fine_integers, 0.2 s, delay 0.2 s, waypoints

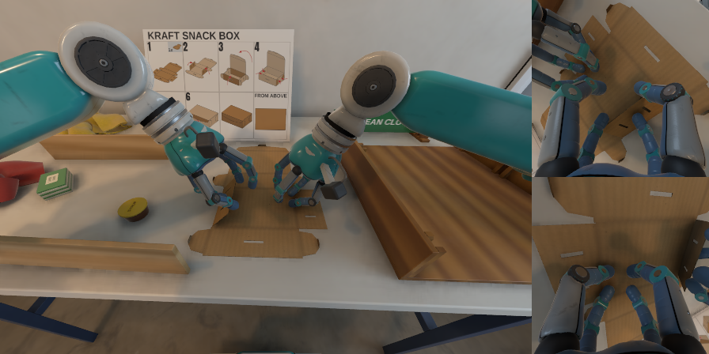R 404 -41 819, 1 42 -91, 72 62 30, 25, tips 0 -19 123, 19 0 123, 0 19 123, -20 0 123. L 383 53 852, -2 -53 -85, -100 4 0, 48, tips 0 31 123, 31 0 123, 0 -30 123, -31 0 123. Base. Head 0 40. Camera 160 0 1068, 77 0 -64, 0 -100 0
40377,-4055,81885,-11518,-26848,-6030,2491,0,-1894,12283,1937,0,12321,0,1937,12322,-1972,0,12321,38291,5274,85168,18630,-19342,5324,4770,0,3082,12320,3094,0,12293,0,-3028,12281,-3118,0,12318,0,0,0,-7,6997

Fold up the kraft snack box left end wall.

40276,-4007,81194,-11558,-26809,-5990,3340,0,-2752,12575,1969,0,12333,0,1967,12333,-2361,0,12420,38295,3368,83522,18625,-19336,5331,4762,0,3091,12319,3028,0,12290,0,-3039,12276,-2986,0,12312,12,0,0,51,6911
